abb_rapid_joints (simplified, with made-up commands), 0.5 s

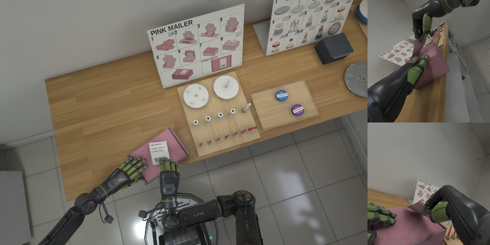R joints 32 24 -78 120 -56 -98 92, 456 -68 131, 81 -5 -58, 53 -33 78, 0, tips 15 39 124, 21 51 125, 4 52 125, -13 48 121, -28 49 109. L joints 49 53 -77 104 98 -22 -42, 444 87 21, 16 -35 -92, -36 85 -38, 30, tips 56 -104 74, 27 -144 96, 4 -154 100, -18 -146 96, -40 -123 85. Torso joints 473. Base. Camera 386 -141 1050, 22 -6 -97, -30 -95 0
T_ROB_R: MoveAbsJ [31.6,23.5,-78.4,120.0,-55.8,-98.5,92.4], v10, fine, tool0;
T_ROB_R: g_MoveTo 0.0;
T_ROB_R: Set_thumb [15.0,39.0,124.0];
T_ROB_R: Set_index [20.8,50.8,125.0];
T_ROB_R: Set_middle [3.7,52.0,125.1];
T_ROB_R: Set_ring [-12.7,48.5,121.0];
T_ROB_R: Set_little [-27.9,48.9,109.1];
T_ROB_L: MoveAbsJ [49.5,52.8,-77.3,104.0,97.5,-21.9,-42.2], v10, fine, tool0;
T_ROB_L: g_MoveTo 30.4;
T_ROB_L: Set_thumb [56.3,-103.7,74.3];
T_ROB_L: Set_index [26.8,-143.9,96.1];
T_ROB_L: Set_middle [4.2,-154.4,100.1];
T_ROB_L: Set_ring [-17.7,-145.7,96.3];
T_ROB_L: Set_little [-40.2,-122.5,85.4];
Set_torso [473.1];
Set_base [0.0,0.0,0.0];

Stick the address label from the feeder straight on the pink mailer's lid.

T_ROB_R: MoveAbsJ [35.8,26.2,-75.9,123.9,-49.0,-94.1,90.4], v80, fine, tool0;
T_ROB_R: Set_thumb [14.6,43.2,122.7];
T_ROB_R: Set_index [20.6,47.8,123.6];
T_ROB_R: Set_middle [3.8,50.7,124.4];
T_ROB_R: Set_ring [-12.5,48.5,120.8];
T_ROB_R: Set_little [-27.8,48.9,109.1];
T_ROB_L: MoveAbsJ [50.2,52.5,-78.2,103.6,96.1,-22.7,-40.3], v10, fine, tool0;
T_ROB_L: g_MoveTo 26.0;
T_ROB_L: Set_thumb [52.3,-104.8,74.4];
T_ROB_L: Set_index [26.8,-142.0,98.4];
T_ROB_L: Set_middle [5.1,-149.5,106.0];
T_ROB_L: Set_ring [-17.6,-141.5,101.2];
T_ROB_L: Set_little [-40.3,-122.9,85.6];
Set_base [0.1,-0.1,0.0];
